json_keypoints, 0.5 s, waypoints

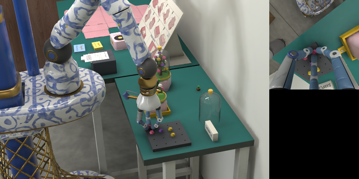R 360 -236 30, 0 0 -100, 90 43 0, 12, tips 0 -13 147, 13 8 147, -13 7 146. Base. Camera 89 -1597 1053, 14 84 -53, 98 -19 -5
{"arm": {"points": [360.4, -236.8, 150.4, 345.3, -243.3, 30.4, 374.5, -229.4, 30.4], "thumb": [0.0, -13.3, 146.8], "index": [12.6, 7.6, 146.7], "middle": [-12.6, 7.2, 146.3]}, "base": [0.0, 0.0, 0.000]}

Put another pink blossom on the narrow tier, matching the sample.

{"arm": {"points": [396.7, -137.1, 284.2, 387.2, -140.9, 164.3, 405.3, -132.3, 164.2], "thumb": [0.0, -10.0, 145.3], "index": [8.2, 4.9, 144.4], "middle": [-8.1, 4.7, 144.2]}}
